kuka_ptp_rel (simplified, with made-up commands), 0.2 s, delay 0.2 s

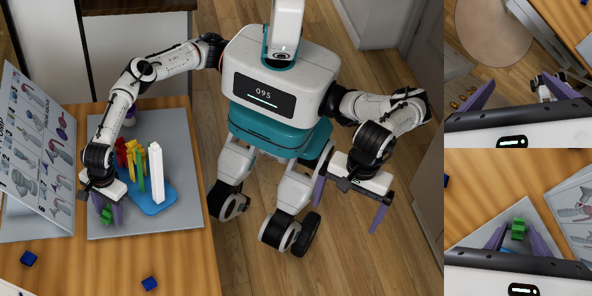R joints 107 15 -121 40 121 -87 22, 633 -219 37, 0 0 -100, -5 -100 0, 56. L joints -32 146 46 55 130 -112 10, 473 372 305, 0 0 -100, 0 -100 0, 128. Torso joints 195. Base. Camera 1254 446 1352, -58 -30 -76, -50 86 4

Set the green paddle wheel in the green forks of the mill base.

R: PTP_REL {A1 0.88, A2 -0.28, A3 0.62, A4 -0.98, A5 -0.11, A6 -1.64, A7 -0.64}
R: GRIP(51.4)
L: PTP_REL {A1 0.07, A2 -0.06, A3 0.00, A4 0.09, A5 -0.01, A6 0.01, A7 0.03}
